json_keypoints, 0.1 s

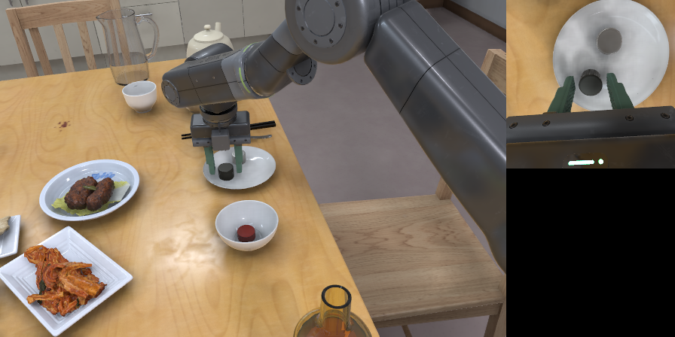R 292 -665 29, -3 -8 -100, -95 30 0, 44. Camera 463 86 579, -24 -77 -59, -94 33 -5
{"arm": {"points": [295.2, -654.9, 148.9, 322.7, -674.5, 29.4, 261.7, -655.0, 29.3]}}

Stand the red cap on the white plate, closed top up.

{"arm": {"points": [296.3, -648.4, 162.4, 323.7, -667.1, 42.8, 262.5, -648.4, 42.9]}}
